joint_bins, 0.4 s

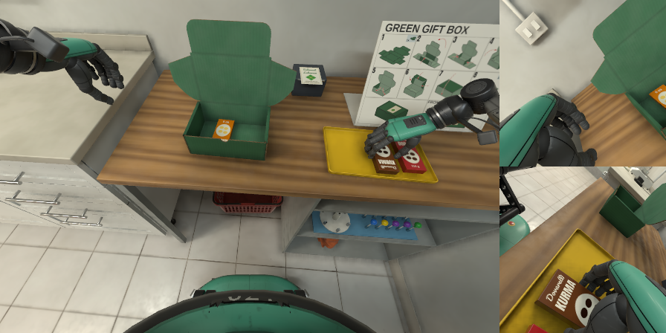R joints 53 61 -47 64 108 -84 -92, 489 -407 22, 0 0 -100, 8 100 0, 62, tips 15 8 124, 21 85 126, 4 85 125, -13 86 122, -28 87 109. L joints 81 88 -66 126 67 -54 37, 497 296 232, 22 -3 -98, -96 15 -22, 29, tips 15 -25 124, 21 -68 126, 4 -69 125, -12 -70 122, -27 -71 109. Torso joints 258. Base. Head 0 49. Camera 124 0 480, 57 0 -82, 0 -100 0

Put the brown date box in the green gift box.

128 128 128 128 128 128 128 139 128 132 128 128 125 128 128 124 128 128 124 128 128 124 128 128 128 128 128 128 128 128 76 128 128 128 128 128 128 128 128 128 128 128 128 128 128 128 128 128 128 128 128 128
